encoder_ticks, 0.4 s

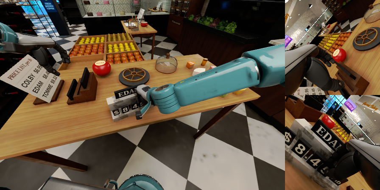R joints 118 12 -117 118 37 -56 99, 477 60 75, 20 12 -97, 82 53 23, 15, tips 15 31 124, 22 61 125, 4 61 125. L joints 146 87 -105 130 75 -79 47, 458 370 254, 19 5 -98, -98 -6 -20, 54, tips 15 -12 124, 21 -81 126, 4 -82 125. Torso joints 242. Base. Camera 174 11 446, 68 10 -73, 14 -99 0
3393,2186,718,3387,2465,1409,3180,15,15,31,124,22,61,125,4,61,125,3704,3034,851,3528,2900,1149,2577,54,15,-12,124,21,-81,126,4,-82,125,242,0,0,2048

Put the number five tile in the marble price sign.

3406,2188,725,3390,2482,1411,3173,17,15,31,124,22,63,125,5,63,125,3704,3035,851,3528,2900,1149,2577,54,15,-12,124,21,-82,126,4,-82,125,242,0,0,2048
